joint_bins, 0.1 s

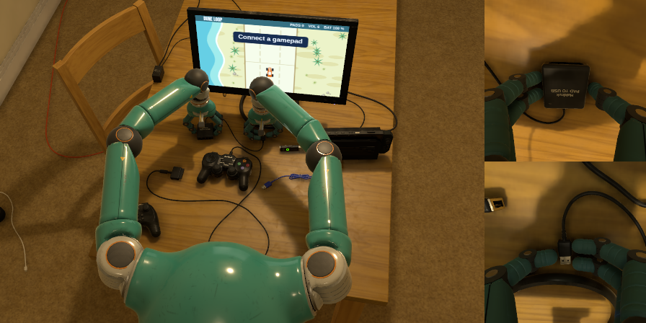R joints 118 30 -74 47 88 -88 -51, 668 -54 750, 0 1 -100, -5 100 1, 16, tips 0 -17 130, 12 15 131, -12 15 131. L joints 124 42 -91 53 -78 83 132, 676 139 768, 0 2 -100, -10 100 2, 55, tips 0 37 145, 12 -36 147, -12 -36 147. Torso joints 305. Base. Camera -332 -149 2097, 55 10 -83, 8 -99 -6

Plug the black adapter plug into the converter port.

128 128 128 128 128 128 128 17 128 128 128 128 127 128 128 127 128 128 128 128 128 128 128 128 94 128 127 128 128 129 128 128 129 128 128 128 128 128
